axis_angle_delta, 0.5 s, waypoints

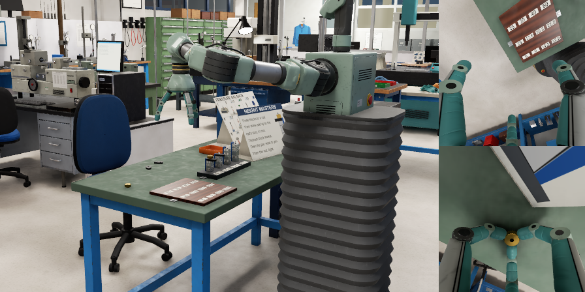R 408 -645 -11, 0 0 -100, 19 -98 0, 20, tips 0 -18 132, 16 9 132, -15 8 133. L 424 418 304, 0 0 -100, 0 -100 0, 142, tips 0 82 147, 71 -41 147, -71 -41 147. Base. Camera -611 1779 582, 53 -82 -22, -84 -54 1

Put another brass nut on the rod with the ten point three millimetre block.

right position: 0.3 1.1 13.0; rotation: -0.02 -0.08 1.00 1.7; gripper: 0.5; thumb: 0.0 0.2 -0.1; index: -0.5 -0.2 -0.3; middle: 0.5 -0.3 -0.3
left position: 0.0 0.0 0.0; rotation: -0.91 0.41 0.05 0.1
base: 0.0 0.0 0.0
